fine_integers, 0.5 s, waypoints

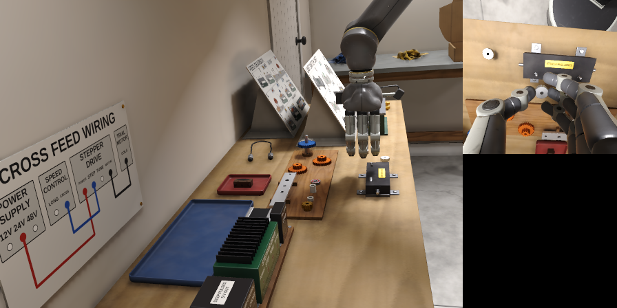R 520 -145 91, 0 0 -100, -43 90 0, 20, tips 0 -19 175, 30 14 176, 0 24 178, -30 14 176. Base. Camera -36 990 520, 64 -70 -32, -76 -64 -11
52002,-14475,9059,6863,-30650,-67,2027,0,-1945,17471,3034,1419,17624,0,2413,17826,-3035,1421,17603,0,0,0

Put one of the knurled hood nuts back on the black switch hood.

48481,-9359,9044,19231,-24850,-5,543,0,-1267,17262,3034,1361,17625,0,1216,17529,-3034,1357,17603,6,-2,1
